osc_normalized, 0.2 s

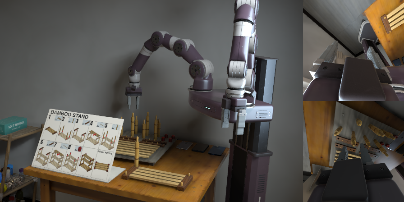R 303 -585 214, 0 1 -100, -99 12 0, 40. L 194 352 332, 0 1 -100, 0 -100 -1, 94. Base. Camera 962 1546 695, -34 -92 -19, -94 33 5

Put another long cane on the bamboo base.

[0.002, 0.003, -0.010, -0.006, 0.001, -0.007, 0.15, 0.000, 0.000, 0.000, 0.000, 0.000, 0.000, -1.00, 0.000, 0.000, 0.000]
